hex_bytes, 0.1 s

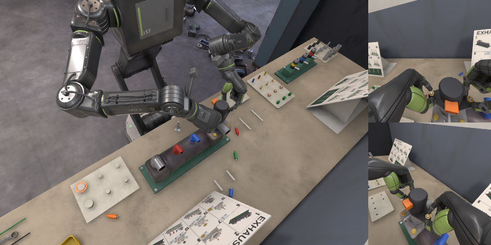R 130 607 395, 18 90 40, 91 0 -41, 5, tips 15 32 124, 15 62 125, 6 44 67, -10 41 60, -22 40 54. L 208 608 457, -18 90 -40, -91 0 41, 6, tips 15 -33 124, 16 -63 125, 7 -45 64, -10 -42 58, -22 -41 52. Base. Camera 821, 5 85 53, 100 -6 0

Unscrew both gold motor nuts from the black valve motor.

7FF7FC8047E5806850EE68047EE80180080080080180281780080080C7FF7F98157FF7FB8007DB80284AEB9800800800800800800800806814801807814800800800800800800
